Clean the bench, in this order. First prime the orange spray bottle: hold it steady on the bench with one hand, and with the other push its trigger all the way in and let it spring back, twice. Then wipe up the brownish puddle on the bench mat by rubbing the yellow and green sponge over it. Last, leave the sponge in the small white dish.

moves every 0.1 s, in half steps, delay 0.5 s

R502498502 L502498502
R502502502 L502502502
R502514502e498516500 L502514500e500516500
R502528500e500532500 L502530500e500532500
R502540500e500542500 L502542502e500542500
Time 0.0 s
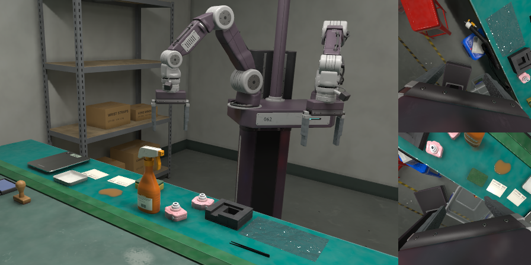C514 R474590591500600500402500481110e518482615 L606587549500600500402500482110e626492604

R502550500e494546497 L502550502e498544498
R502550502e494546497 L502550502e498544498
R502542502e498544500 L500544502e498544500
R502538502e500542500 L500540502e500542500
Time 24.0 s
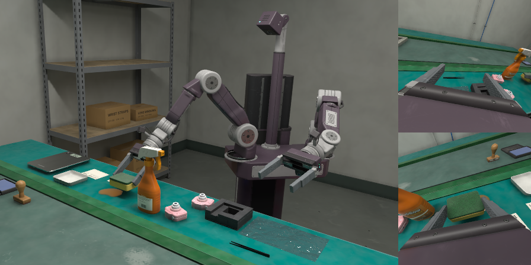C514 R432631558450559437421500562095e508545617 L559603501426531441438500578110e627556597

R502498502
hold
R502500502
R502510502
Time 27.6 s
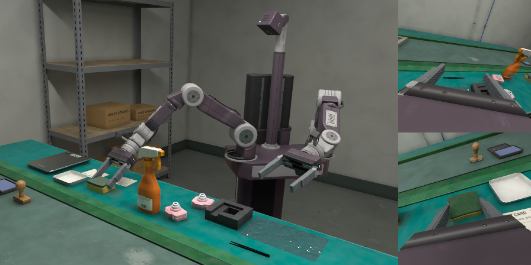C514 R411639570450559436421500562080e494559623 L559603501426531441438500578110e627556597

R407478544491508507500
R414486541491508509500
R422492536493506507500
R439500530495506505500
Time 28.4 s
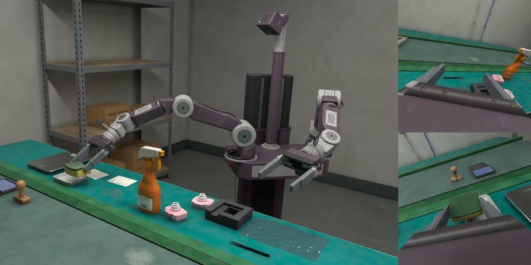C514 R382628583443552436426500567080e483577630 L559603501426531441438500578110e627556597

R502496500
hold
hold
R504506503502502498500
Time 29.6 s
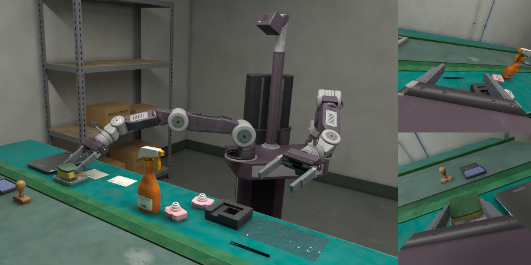C514 R376634586441553439428500570080e480588631 L559603501426531441438500578110e627556597

hold
R504498501500500500524
hold
hold
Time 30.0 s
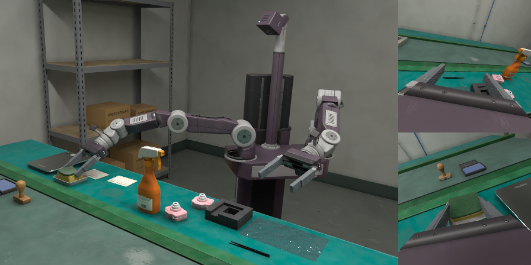C514 R376636586441553439428500570080e480589631 L559603501426531441438500578110e627556597

hold
hold
hold
R504494503500500500504
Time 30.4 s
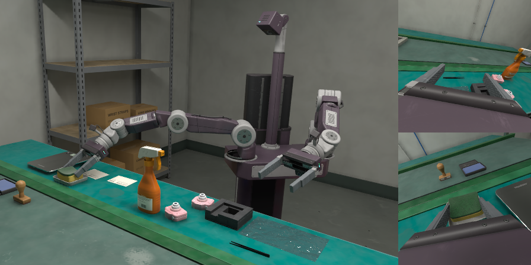C514 R376636586441553440428500570082e480589631 L559603501426531441438500578110e627556597

R505476505
R511452510
R522432519
R532422529
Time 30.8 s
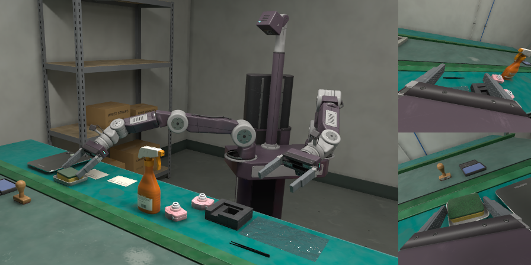C514 R376636586441553440428500570104e480589631 L559603501426531441438500578110e627556597

R541422538
R543428540
R534444533
R523464521
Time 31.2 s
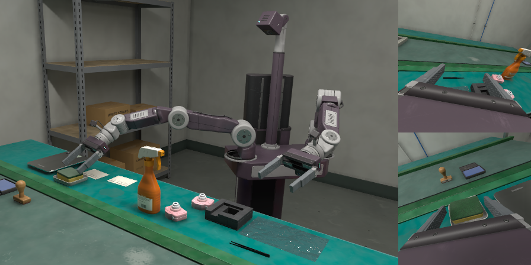C514 R377629588441553440429500570108e481585631 L559603501426531441438500578110e627556597

R513482510
hold
hold
hold
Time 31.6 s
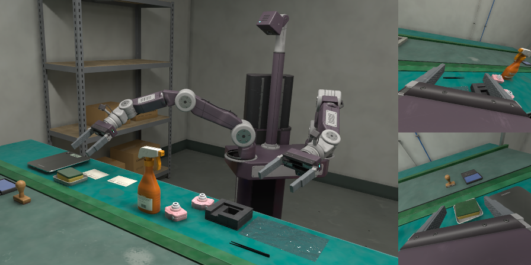C514 R385614595440553440429499570108e487567635 L559603501426531441438500578110e627556597

hold
hold
hold
hold
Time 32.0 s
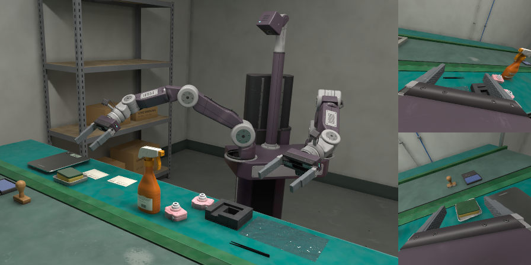C514 R387611597441553440429500570108e490562636 L559603501426531441438500578110e627556597

hold
hold
hold
hold
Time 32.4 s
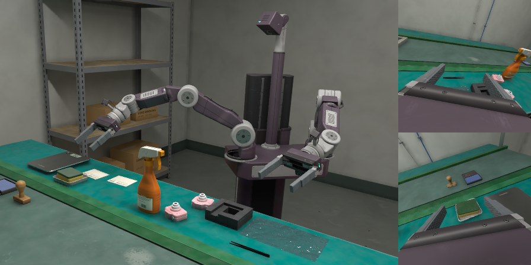C514 R387611597441553440428500570108e490562636 L559603501426531441438500578110e627556597

hold
hold
hold
hold
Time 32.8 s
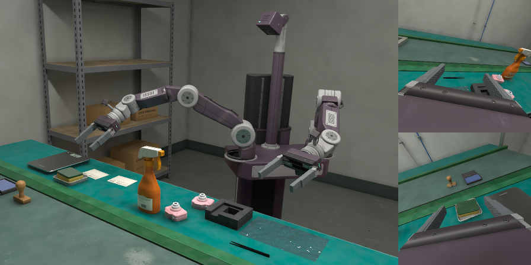C514 R387611597441553440428500570108e490562636 L559603501426531441438500578110e627556597

hold
hold
hold
hold
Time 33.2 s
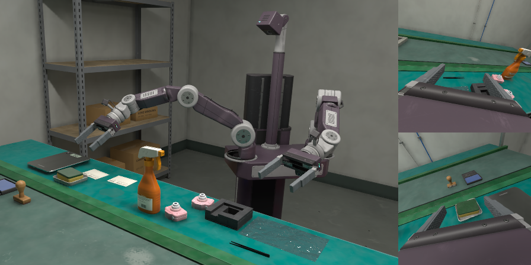C514 R387611597441553440428500570108e490562636 L559603501426531441438500578110e627556597

done
